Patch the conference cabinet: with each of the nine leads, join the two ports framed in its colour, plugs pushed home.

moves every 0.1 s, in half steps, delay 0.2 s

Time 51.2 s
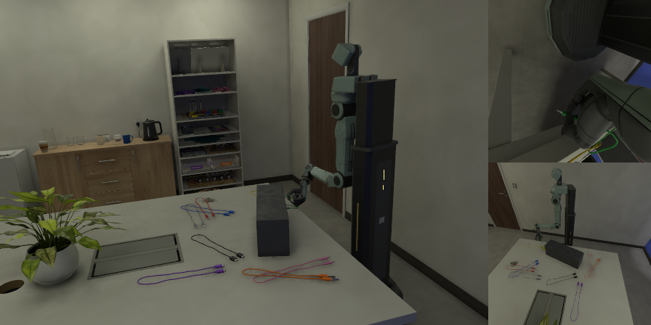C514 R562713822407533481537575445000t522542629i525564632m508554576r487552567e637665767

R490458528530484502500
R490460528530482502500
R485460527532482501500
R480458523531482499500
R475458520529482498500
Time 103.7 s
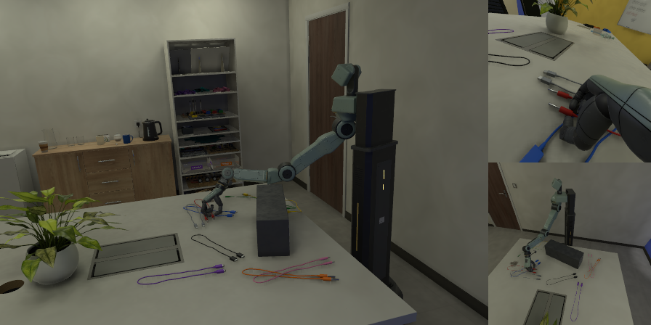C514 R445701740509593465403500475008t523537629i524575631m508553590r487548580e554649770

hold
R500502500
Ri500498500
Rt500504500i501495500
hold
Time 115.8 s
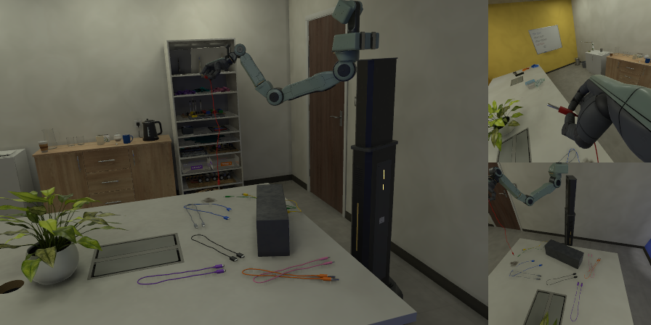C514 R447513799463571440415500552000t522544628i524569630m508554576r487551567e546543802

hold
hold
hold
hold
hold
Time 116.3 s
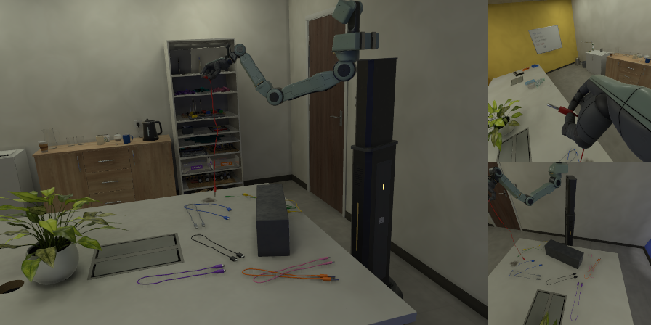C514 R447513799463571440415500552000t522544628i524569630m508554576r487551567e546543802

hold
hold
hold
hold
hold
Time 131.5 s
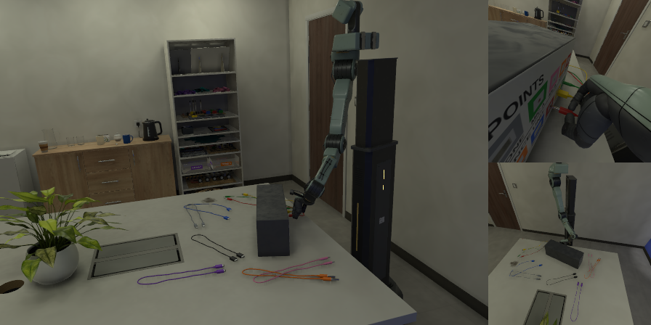C514 R554692703465593510511494599000t522544628i524569630m508554576r487551567e615604733

R492500500t504524485i505478485m500500501r500500501
R490500501500502500500t505527482i506475482
R490498501499504502500t505528482i506474481
R486498502m500500499
R484500503498504501500r500500499
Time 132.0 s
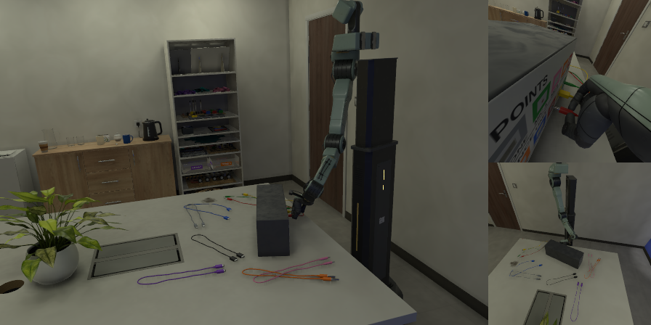C514 R553692703464593510512494599000t521544628i524570631m508554577r487551568e614603732

R486500502
R488500503500504500500
R488500503500504500500
R488500501
R486500502
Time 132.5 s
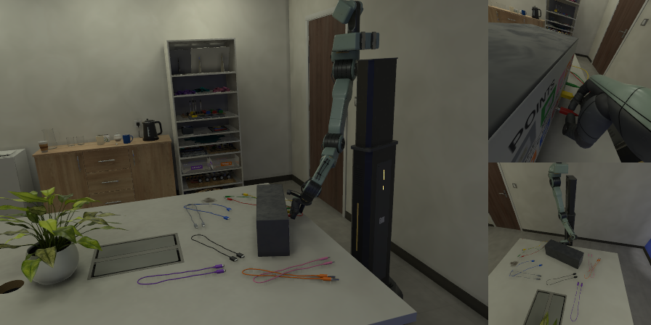C514 R551692703464593510514494599000t521545628i524570631m508554576r487551567e612602730

R484500501498502501500
R482500501
R480500502
R477500501
R475500501
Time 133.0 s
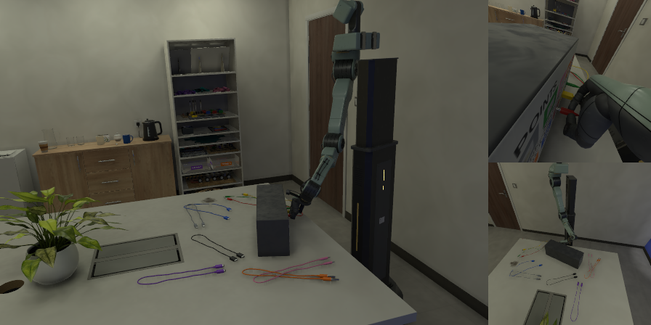C514 R550692704464593510514495599000t519545628i524570631m508554576r487551567e612602730

R475500501
R480500502
hold
hold
R484500503
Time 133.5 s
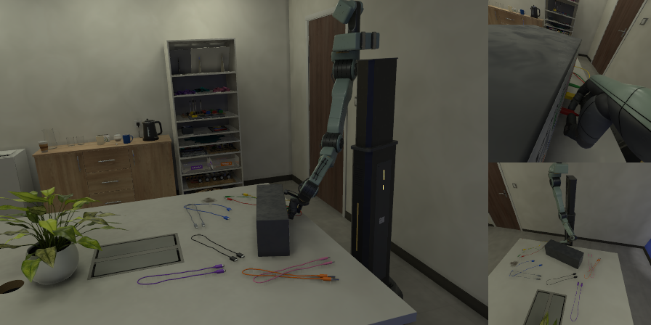C514 R548692704464593510515495599000t519545628i524570631m508554576r487551567e610601729

R482500503
hold
hold
R492500502
R501500502t506521488i505479487
R502500499t502508496i502492496
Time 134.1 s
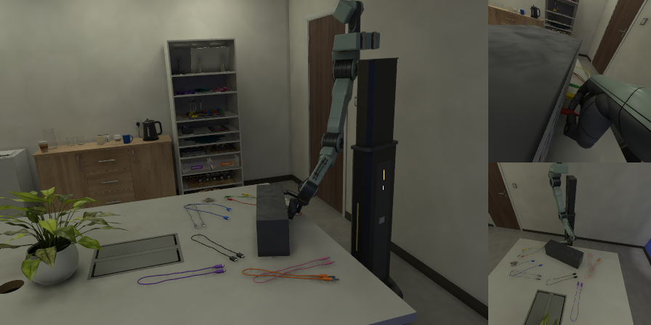C514 R548692704464593510515495599000t519545628i524570631m508554576r487551567e610601729

R501498498t499500500i500501500
R505490496t500499500
R509480495
R518462497500496500500t500499499i500500499
R524448497500494500500t500496500i500503500m500500501r500499501
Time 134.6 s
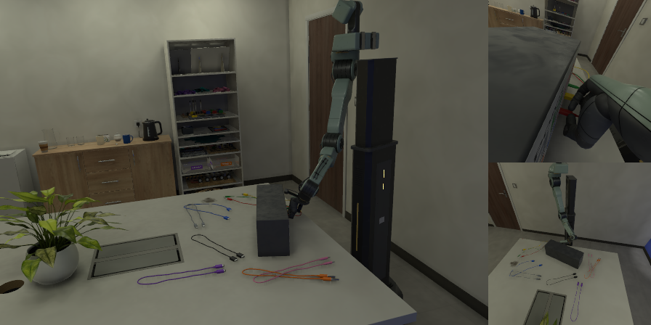C514 R549689703464593510515495599000t519544628i524571631m508554576r487551567e612602731

R525444507500488500500t501495500m500499507r500498506
R517444516498482501500t502496501r500498509
R513446521499478502500t503500501i500499500m500500507r500498509
R509442524501474502500t502497501i499502500m500500507r500499506
R504438528501468502500t501494500i499506499m500500506
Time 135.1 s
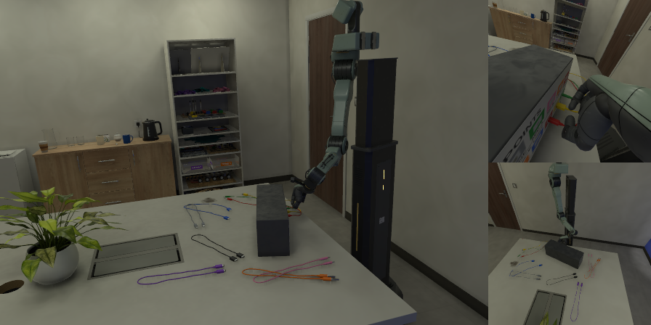C514 R555673706463593503498497600005t521539629i524573631m508553584r487548577e623609745

R496436530501466502500t500493501i499507500m500500504r500500502
R489436533501464504500t500495500m500500502
R481440533501464504500i500502500
R472444533501464502500
R462446534502464499500
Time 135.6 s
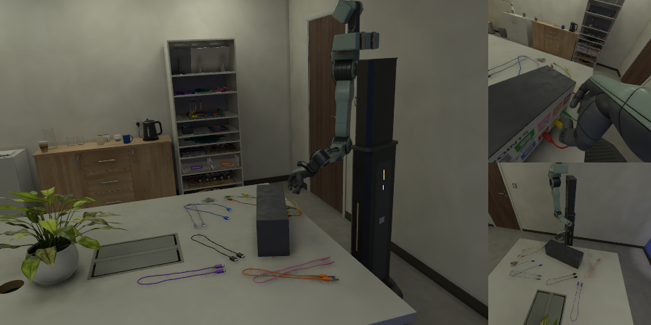C514 R552655714464593490466497594015t522532629i523580631m508552589r487548579e633612762

R454448536502466499500
R444452537501466502500
R433454541502464501500
R425454541502466499500
R423456542500466500500
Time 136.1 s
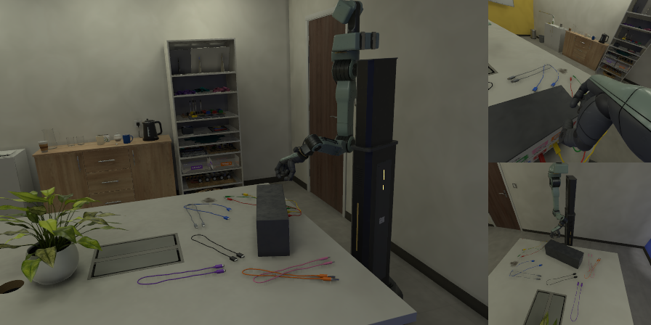C514 R537642724471593480436497577015t522532629i523581630m508552589r487548579e639612770

R421458542500466500500
R421456542501466502500
R423456542501466502500
R425456543500466500500
R431456541500466500500
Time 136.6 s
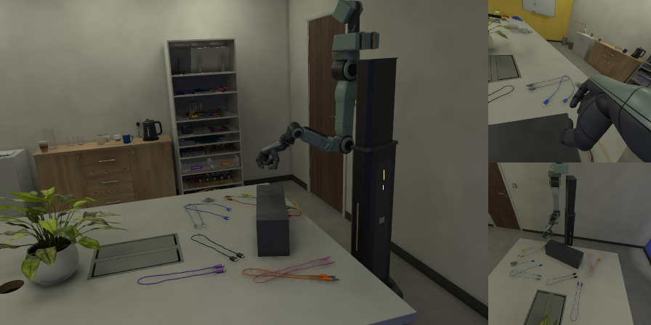C514 R518631734479594472416498554015t522532629i523581630m508552589r487548579e632612766

R435456540500466500500
R437456542498466501500
R442456542498466501500
R444456542500464500500
R443456540501464502500
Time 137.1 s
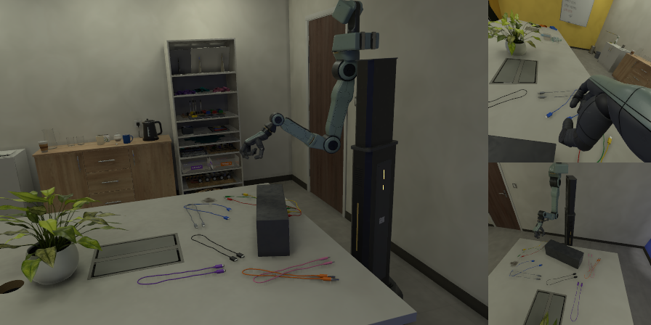C514 R501619745491593466403499523015t522532629i523581630m508552589r487548579e612609766

R441454540500466500500
R442454542500466500500
R442454544500466500500
R440454545500466500500
R438454543500466500500
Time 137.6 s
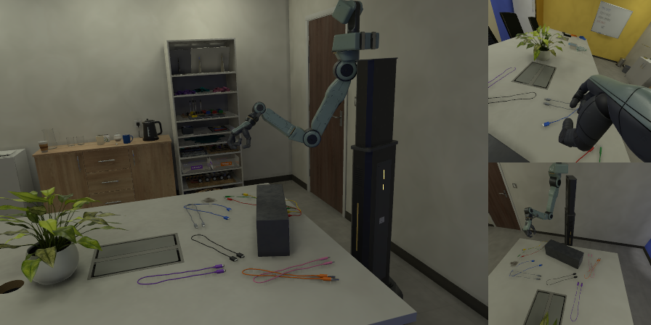C514 R483605758505593465401499485015t522532629i523581630m508552589r487548579e586599775

R436456544500468500500
R435458542500470500500
R438462537500474500500
R446470530500478500500
R463480522500486500500
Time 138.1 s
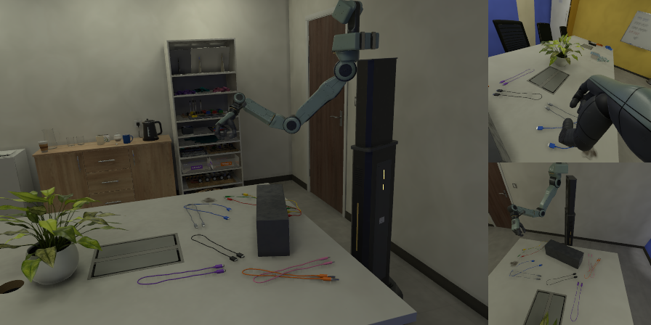C514 R466594769516593467410500457015t522532629i523581630m508552589r487548579e562577785

R479488513501492502500
hold
hold
hold
hold
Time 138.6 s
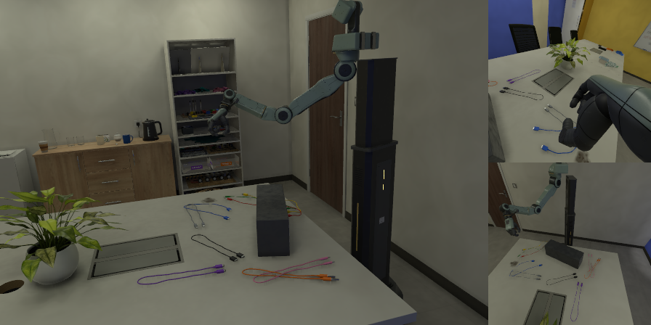C514 R462592771517593468412500452015t522532629i523581630m508552589r487548579e555569788

R500502500
R500506500
R500510500e500510500
R500516500e498520501
R500524500e498526501
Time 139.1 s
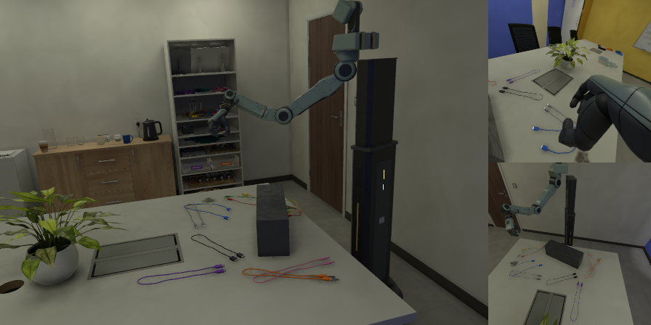C514 R462593771517593468412500452015t522532629i523581630m508552589r487548579e556570788

R500530500e500530500
R500536500e500536500
R500542500e500540500
R501546502e502542499
R501546502e502542499
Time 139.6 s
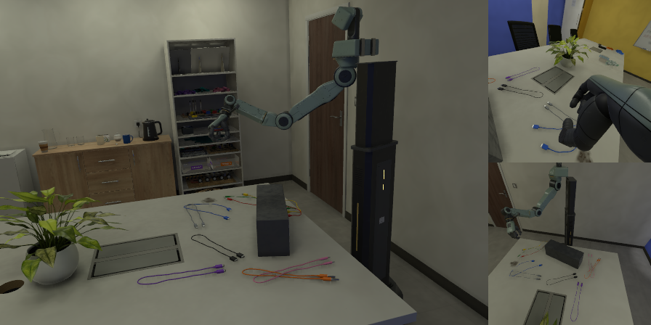C514 R462602771517593468412500452015t522532629i523581630m508552589r487548579e556579788

R500544500e500542500
R500542500e500542500
R502542499e500542500
R502538499e500540500
R500538500e500538500
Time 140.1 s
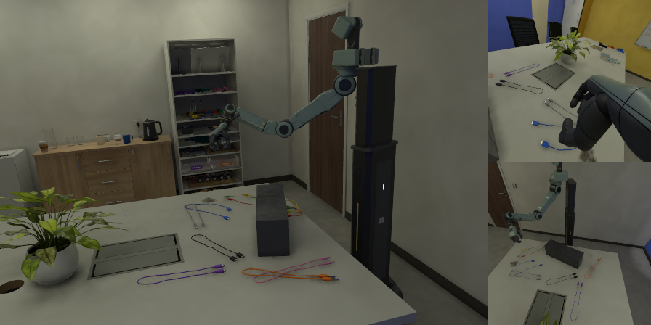C514 R462615771517593468412500452015t522532629i523581630m508552589r487548579e556591788

R500536500e498536501
R500538500e500538500
R500538500e500540500
R500540500e500540500
R500540500e500540500
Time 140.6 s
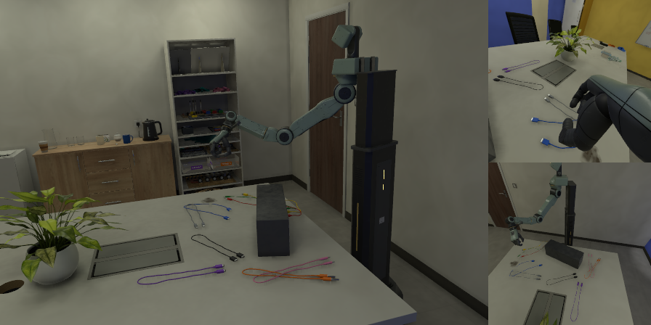C514 R462626771517593468412500452015t522532629i523581630m508552589r487548579e556602788

R500538500e500540500
R500540500e500540500
R500540500e500540500
R502540499e500540500
R502538499e500540500
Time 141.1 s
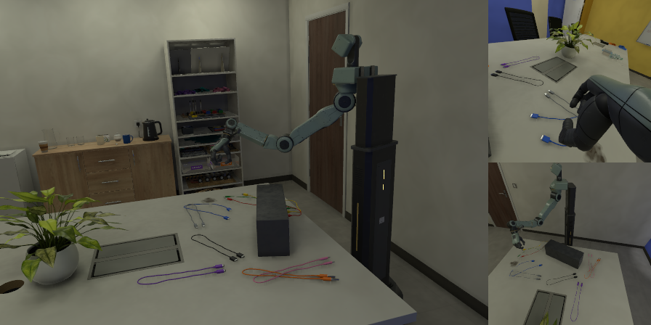C514 R462638771517593468412500452015t522532629i523581630m508552589r487548579e556613788

R500538500e500538500
R500538500e500538500
R500536500e500538500
R500536500e500538500
R501536502e500538500
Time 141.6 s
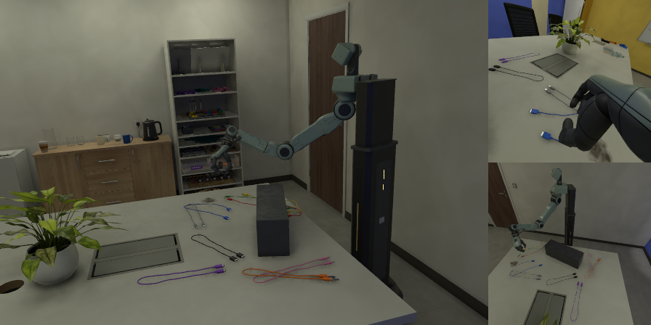C514 R462649771517593468412500452015t522532629i523581630m508552589r487548579e556624788

R501538502e500538500
R500540500e500540500
R500542500e500542500
R500542500e500542500
R500542500e500540500
